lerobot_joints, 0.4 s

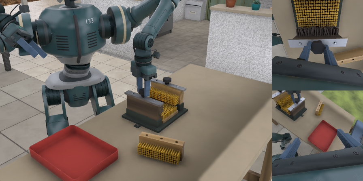R joints 61 67 -19 137 -77 81 -13, 350 -171 343, 44 59 -67, 90 -27 36, 110. L joints -44 143 36 119 -65 57 162, 392 204 148, 0 0 -100, 96 27 0, 36. Torso joints 365. Base. Camera 1381 -186 674, -84 31 -44, 35 94 -1
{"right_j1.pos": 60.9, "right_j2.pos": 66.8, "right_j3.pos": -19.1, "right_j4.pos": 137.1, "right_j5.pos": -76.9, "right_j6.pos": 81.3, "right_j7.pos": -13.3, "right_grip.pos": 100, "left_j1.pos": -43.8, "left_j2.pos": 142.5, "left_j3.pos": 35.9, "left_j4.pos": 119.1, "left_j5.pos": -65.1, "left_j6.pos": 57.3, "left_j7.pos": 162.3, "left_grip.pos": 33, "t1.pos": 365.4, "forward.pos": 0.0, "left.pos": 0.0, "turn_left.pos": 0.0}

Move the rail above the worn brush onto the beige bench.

{"right_j1.pos": 68.8, "right_j2.pos": 57.3, "right_j3.pos": -29.0, "right_j4.pos": 137.3, "right_j5.pos": -86.2, "right_j6.pos": 85.2, "right_j7.pos": -1.0, "right_grip.pos": 64, "left_j1.pos": -40.6, "left_j2.pos": 139.4, "left_j3.pos": 36.4, "left_j4.pos": 119.2, "left_j5.pos": -63.4, "left_j6.pos": 61.4, "left_j7.pos": 157.5, "left_grip.pos": 24, "t1.pos": 364.6, "forward.pos": -0.2, "left.pos": 0.0, "turn_left.pos": 0.0}
